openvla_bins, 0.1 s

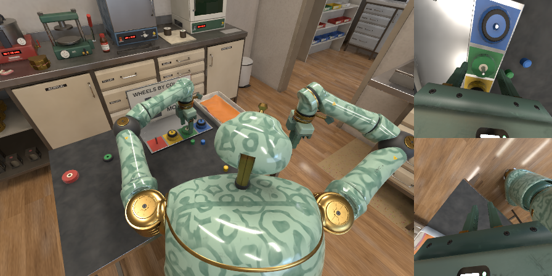R 333 19 811, -2 73 69, 2 69 -73, 22. L -97 -55 999, -3 73 68, 55 58 -60, 66. Base. Camera 691, 2 -73 -68

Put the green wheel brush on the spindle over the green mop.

128 128 128 128 128 128 51 121 126 120 128 128 128 153 128 128 128
